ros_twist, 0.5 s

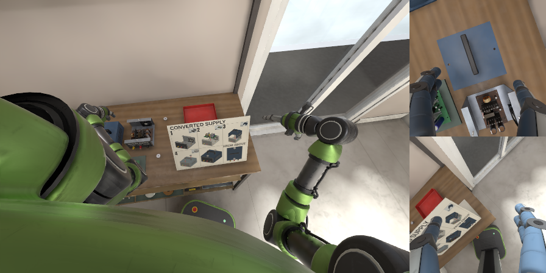R 522 -161 1239, 42 6 -91, -18 -97 -14, 126, tips 0 -75 146, 12 74 147, -12 74 147. L 361 699 1027, -6 31 -95, 100 2 -6, 126, tips 0 74 145, 12 -73 147, -12 -73 146. Base. Camera 93 22 1824, 43 15 -89, 33 -94 0

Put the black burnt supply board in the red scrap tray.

right_twist: {linear: {x: 0.000, y: 0.000, z: 0.000}, angular: {x: 0.00, y: 0.00, z: 0.00}}
right_gripper: {position: 0.126}
right_thumb: {thumb_x: 0.000, thumb_y: 0.000, thumb_z: 0.000}
right_index: {index_x: 0.000, index_y: 0.000, index_z: 0.000}
right_middle: {middle_x: 0.000, middle_y: 0.000, middle_z: 0.000}
left_twist: {linear: {x: 0.053, y: -0.115, z: -0.019}, angular: {x: -0.10, y: -0.07, z: -0.98}}
left_gripper: {position: 0.126}
left_thumb: {thumb_x: 0.000, thumb_y: 0.000, thumb_z: 0.000}
left_index: {index_x: 0.000, index_y: 0.000, index_z: 0.000}
left_middle: {middle_x: 0.000, middle_y: 0.000, middle_z: 0.000}
cmd_vel: {linear: {x: 0.000, y: 0.000}, angular: {z: 0.000}}
